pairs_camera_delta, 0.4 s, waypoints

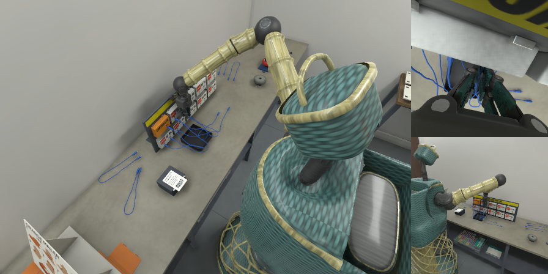R -123 -144 1280, 3 58 82, 54 -70 48, 11. Base. Camera 1912, -4 -59 -81

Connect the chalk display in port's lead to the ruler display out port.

position x=-10 y=-5 z=+4 rotation rx=+0.2 ry=-0.1 rz=+0.3 grip=-11 | base forward=+0 left=+0 turn_left=+0.0
